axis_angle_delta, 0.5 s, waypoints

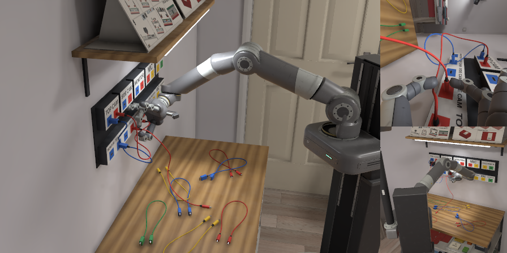R 757 -304 1092, 71 66 -23, 17 16 97, 24, tips 0 -25 158, 30 125 157, 0 23 160, -30 105 172. Base. Camera 1165 1232 1852, -34 -84 -42, -93 37 1

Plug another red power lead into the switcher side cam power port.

position: -5.8 -0.5 0.6; rotation: 0.11 -0.99 -0.11 2.3; gripper: 2.4; thumb: 0.0 0.0 0.1; index: 0.0 0.0 0.0; middle: 0.0 0.0 0.0; ring: 0.0 4.6 -5.0
base: 0.0 0.0 -0.1
